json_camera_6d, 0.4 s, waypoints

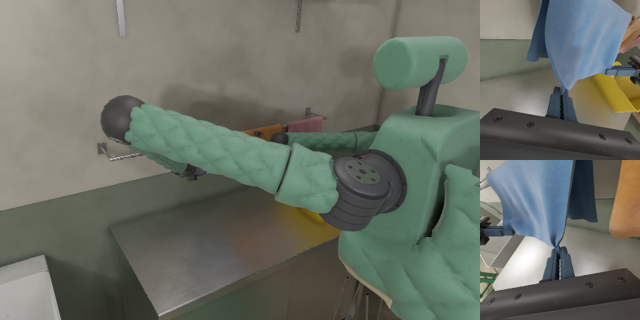R 1 16 1644, -83 46 32, 28 -14 95, 5. L -174 57 1538, 23 21 95, 97 -15 -21, 3. Base. Camera 948, 3 -92 -40
{"right": {"position": [0.001, 0.016, 1.644], "rotation": [-0.480, -0.877, 0.017, 0.285, -0.137, 0.949], "gripper": 0.005}, "left": {"position": [-0.174, 0.057, 1.538], "rotation": [-0.099, -0.967, 0.236, 0.967, -0.149, -0.205], "gripper": 0.003}, "base": [0.000, 0.000, 0.000]}

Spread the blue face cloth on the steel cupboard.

{"right": {"position": [0.028, 0.006, 1.597], "rotation": [-0.559, -0.810, 0.175, 0.307, -0.007, 0.952], "gripper": 0.000}, "left": {"position": [-0.147, 0.046, 1.491], "rotation": [-0.179, -0.897, 0.403, 0.938, -0.279, -0.204], "gripper": 0.000}, "base": [0.000, 0.000, 0.000]}
